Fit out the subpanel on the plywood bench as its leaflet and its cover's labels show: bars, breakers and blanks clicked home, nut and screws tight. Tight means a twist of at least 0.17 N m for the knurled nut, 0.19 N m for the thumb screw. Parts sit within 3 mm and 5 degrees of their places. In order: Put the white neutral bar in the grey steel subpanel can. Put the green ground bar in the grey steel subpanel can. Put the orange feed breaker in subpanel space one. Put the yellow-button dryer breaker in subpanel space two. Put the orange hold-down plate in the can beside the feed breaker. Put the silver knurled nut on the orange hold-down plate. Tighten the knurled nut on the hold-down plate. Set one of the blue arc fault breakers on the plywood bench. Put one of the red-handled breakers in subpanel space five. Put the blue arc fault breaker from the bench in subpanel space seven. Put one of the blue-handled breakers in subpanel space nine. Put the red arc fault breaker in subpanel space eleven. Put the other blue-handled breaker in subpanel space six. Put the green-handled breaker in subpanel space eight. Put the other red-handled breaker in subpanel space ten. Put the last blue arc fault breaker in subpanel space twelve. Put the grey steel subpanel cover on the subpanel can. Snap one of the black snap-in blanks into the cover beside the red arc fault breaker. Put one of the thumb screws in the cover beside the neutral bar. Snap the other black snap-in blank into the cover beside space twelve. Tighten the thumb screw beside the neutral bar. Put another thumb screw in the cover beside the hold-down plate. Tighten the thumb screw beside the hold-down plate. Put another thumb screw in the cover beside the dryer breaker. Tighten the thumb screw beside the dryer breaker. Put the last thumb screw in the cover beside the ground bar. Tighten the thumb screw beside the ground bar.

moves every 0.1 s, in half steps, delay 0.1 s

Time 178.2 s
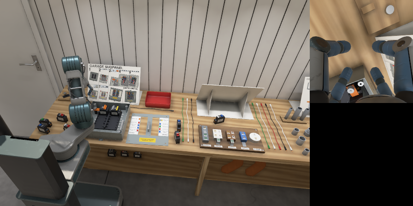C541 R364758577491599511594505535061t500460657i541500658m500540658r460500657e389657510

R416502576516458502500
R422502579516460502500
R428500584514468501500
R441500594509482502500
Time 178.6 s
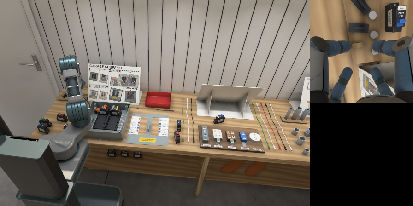C541 R347758594485597518580501560061t500460657i541500658m500540658r460500657e380666521

R450502601504494501500
R457504602
R462508593
R477528561
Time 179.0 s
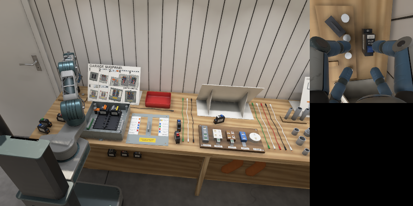C541 R337759615485597518578501563061t500460657i541500658m500540658r460500657e369683536

R489548530
R498534512
hold
R500500500
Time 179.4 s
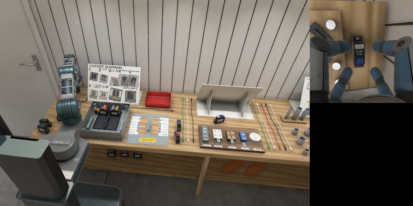C541 R336765619485597519578500563061t500460657i541500658m500540658r460500657e367690539

R500500500
R500504500
R500524500
R501544498e505522504
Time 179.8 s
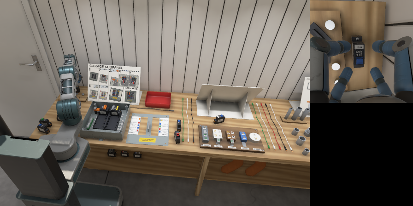C541 R336767619485597519578500562061t500460657i541500658m500540658r460500657e367691539

R501548498
R503538500
R500520500
R500508500
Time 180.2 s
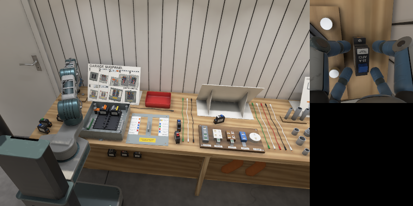C541 R336775619485597519578500563061t500460657i541500658m500540658r460500657e367695540

hold
Rt500506500i494500500m500494500r506500500
Rt500512500i488500500m500488500r512500500
Rt500512500i488500500m500488500r512500500
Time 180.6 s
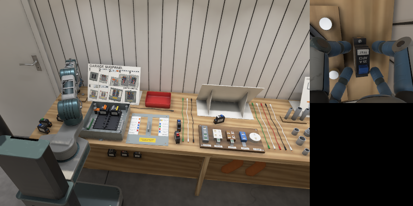C541 R336775619485597519578500562051t500465658i536500658m500536658r465500658e367695540

Rt500512500i487500500m500488500r512500500
Rt500505498i492500497m500493497r507500497
Rt500513494i479500490m500480490r520500490
Rt500521488i467500480m500467480r533500480
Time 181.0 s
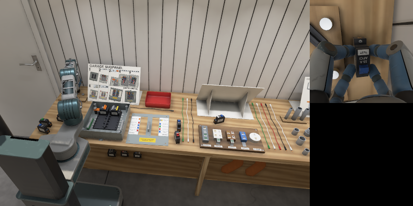C541 R336775619485597519578500562036t500473657i528500657m500528657r472500657e367695540

Rt500523487i465500478m500465479r535500479
hold
Ri467500480m500467480
hold
R500498500
hold
R500492500
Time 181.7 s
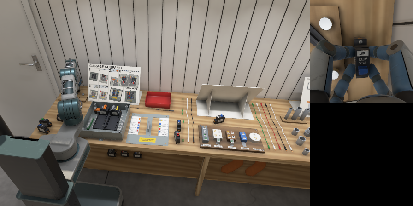C541 R336775619485597519578500562033t500474656i526500656m500526656r474500656e367695540

R500486500
R500476500
R500470500
R500476500
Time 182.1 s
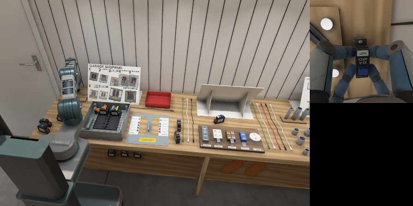C541 R336772619485597519578500562033t500474656i526500656m500526656r474500656e367693540

hold
hold
hold
R510484475
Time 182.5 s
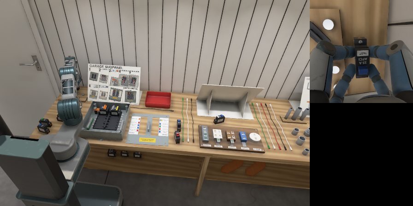C541 R336770619485597519578500562033t500474656i526500656m500526656r474500656e367692540

R521470448
R533472424498500499500
R535490411
R533500404496498499500
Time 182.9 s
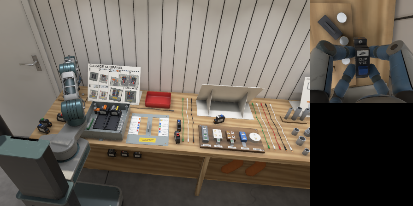C541 R341766607485597519578500562033t500474656i526500656m500526656r474500656e374676530

R537498402
R539498403494500501500
R536500403494500501500
R536500403
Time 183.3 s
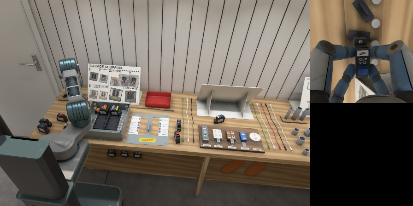C541 R349766586485597517578501563033t500474656i526500656m500526656r474500656e382663517

R535500405496498499500e536466442
R532508418
R525518436
R513538464497500500500
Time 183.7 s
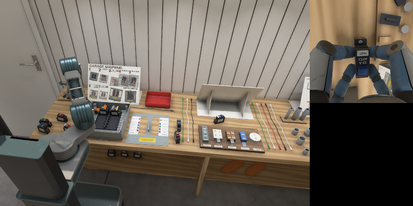C541 R356767568485598516577501563033t500474656i526500656m500526656r474500656e389657506

R506550487
R502542497497500500500
R500522500
hold
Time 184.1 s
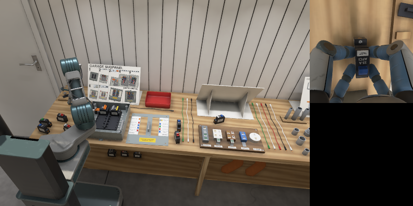C541 R357776564485598514577503563033t500474656i526500656m500526656r474500656e388660510

R500502500t500516493i474499487m499474487r526499486
R500500500t500506498i491500496m500491496r509500496
Rt500499500i501500500m500501500r499500500
Rt500497500i503500500m500503500r497500500
